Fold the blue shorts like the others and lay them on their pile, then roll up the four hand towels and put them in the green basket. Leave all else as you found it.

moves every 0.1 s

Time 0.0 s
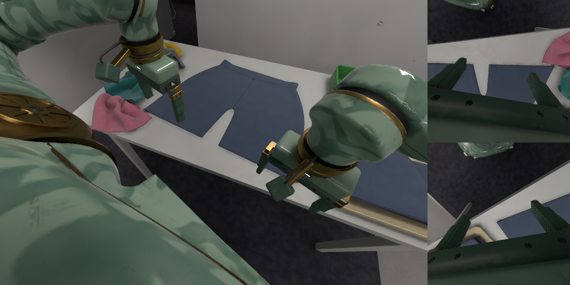C556 R540585275500600501425499566110e602523239 L473574321500600499425501566110e402534323 E541556

hold
E491498
E469493
E438487
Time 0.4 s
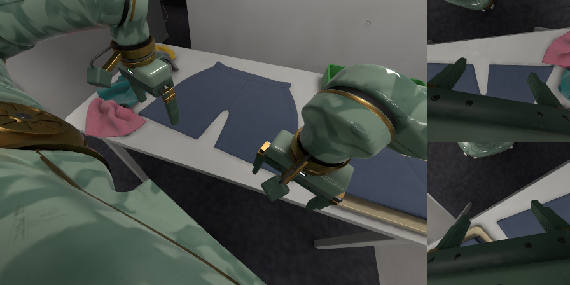C555 R537585277500600501421499561110e601523245 L467574318500600499421501561110e396534316 E537555

E405480
E377474
E358469
E352468
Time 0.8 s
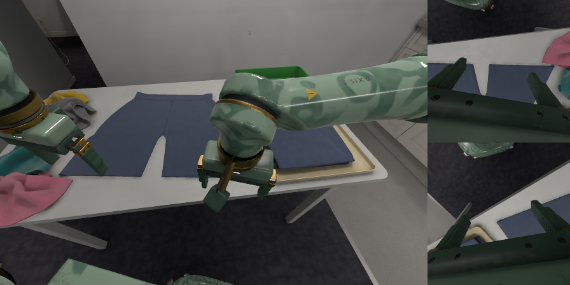C549 R508587286500600501401499514110e580526290 L427577287501600499401501514110e366536250 E508549

E359470
E378474
E407480
E442487
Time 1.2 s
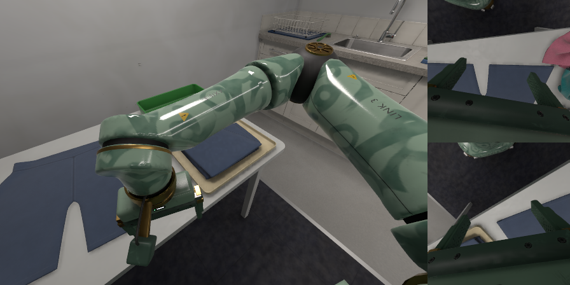C543 R479590280499600500407499464110e539529318 L407579241501600499407501464110e372539179 E479543

hold
hold
hold
hold
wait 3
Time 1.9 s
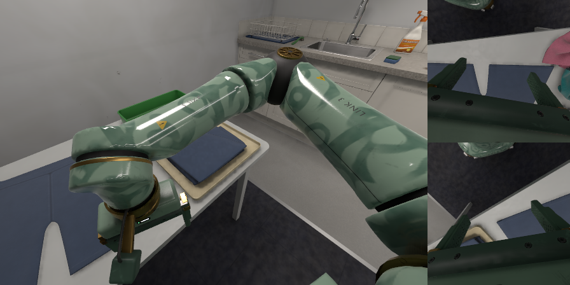C542 R475590278499600500409499458110e533529320 L406580235501600499409501458110e376539171 E475542

B501501503
B504502510
B508503518
R499500500 L499500500 B511504526
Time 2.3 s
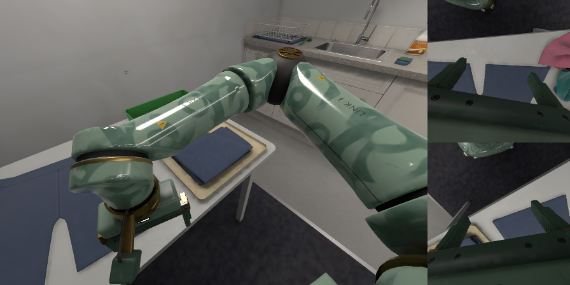C542 R475590278499600500409499458110e535529320 L406580235501600500409501458110e376540172 E475542

B513506533
B516507540
B519508546
B521510552
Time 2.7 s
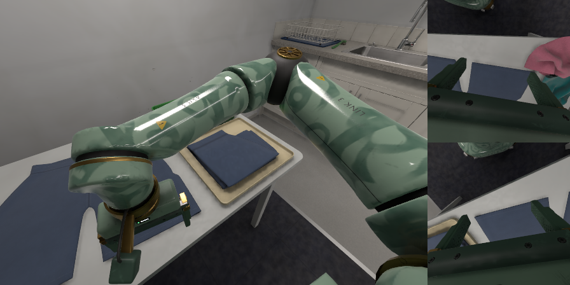C542 R475590278499600500409499458110e536529319 L406580235501600499409501458110e376539172 E475542

B523511557
L500500499 B524512561
B525512564
B527513567
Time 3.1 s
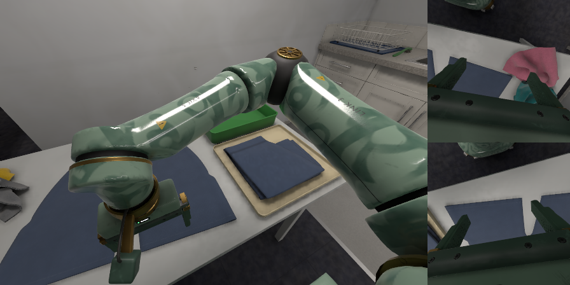C542 R475590278499600500409500458110e537529319 L406580235501600499409501458110e376539173 E475542

B528513568
B528513568
B527513568
B526513567
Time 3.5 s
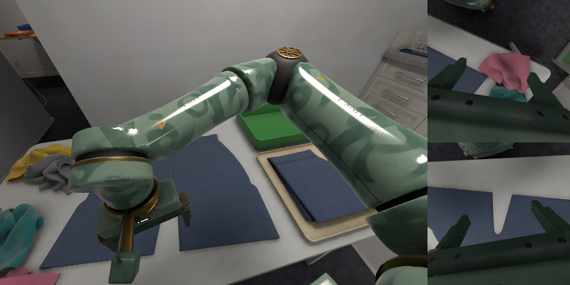C542 R475590278499600500409500458110e537529319 L406580235501600499409501458110e376539173 E475542

B526513565
B525512562
B523511557
B521510552
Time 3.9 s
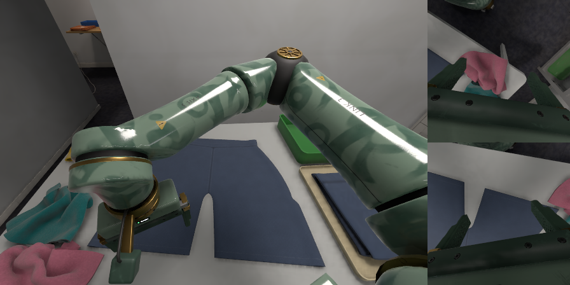C542 R475590278499600500409500458110e537529319 L406580235501600499409501458110e376539172 E475542

B519508547
B516507541
B514506534
B511505526
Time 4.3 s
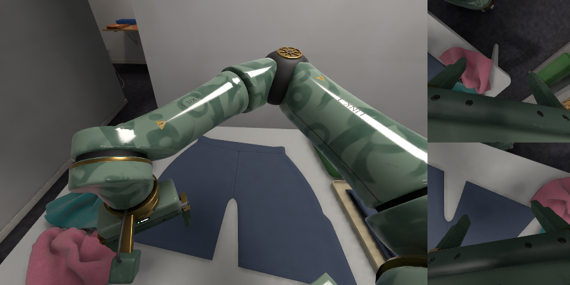C542 R475590278499600500409500458110e535529320 L406580235501600500409501458110e376539172 E475542

B508503518
B504502511
hold
hold
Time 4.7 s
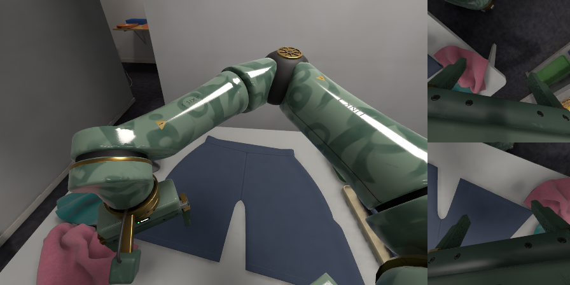C542 R475590278499600500409500458110e533529320 L406580235501600499409501458110e376539171 E475542

hold
hold
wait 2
E505500
E520500
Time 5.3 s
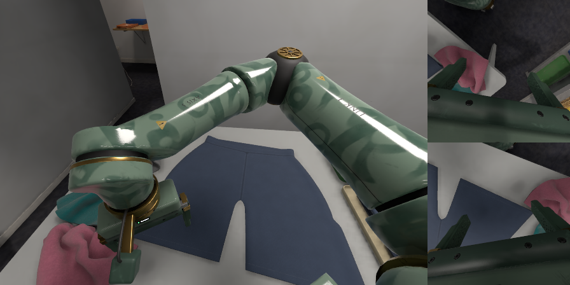C542 R475590278499600500409499458110e534529320 L406580235501600499409501458110e375539171 E475542

E537500
E543500
hold
hold
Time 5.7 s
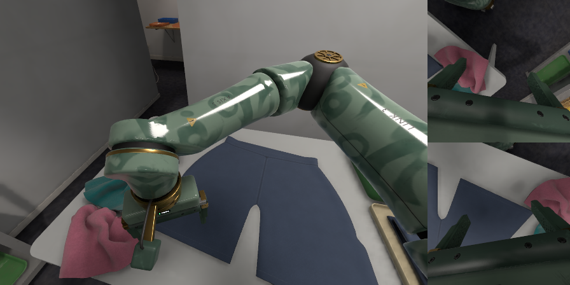C542 R483590282499600500404500472110e547529315 L409580250501600499404501472110e369539191 E484542

hold
hold
hold
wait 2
R506500511501501500497 L506500505500502500497
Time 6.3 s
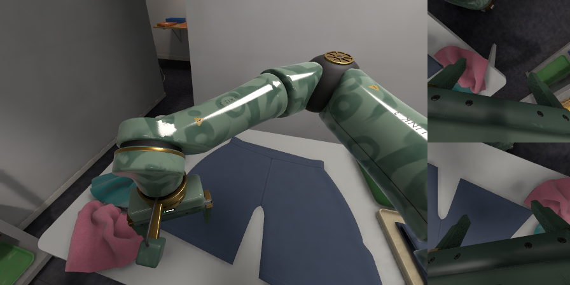C542 R484590282499600500403500474110e549529314 L409580251501600499403501474110e368539193 E485542

R512500523503502500500 L513500513500504500491
R518501537505504500494 L521501522500506500500e499532551
R522502546507505500488 L527501527500508500494e503518557
R524503549507506500500 L529502528500509500500e506507555
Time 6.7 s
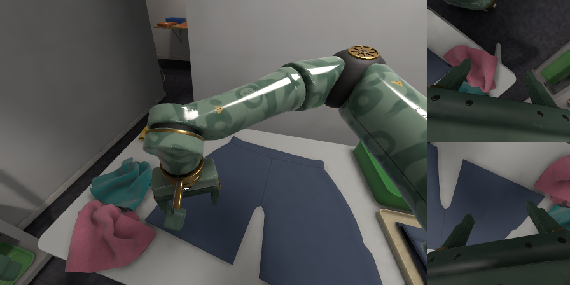C542 R491591296500600507402501479095e560527314 L417580259501600499401501483095e368551213 E485542

R524504549507506500494 L528503527501509500494e508501547
R523504548508505500500 L526504526501509500500e509499541
R521505547508505500494 L525504525501509500494e511498538
R520506546508505500500 L524505524500509499500e512498535
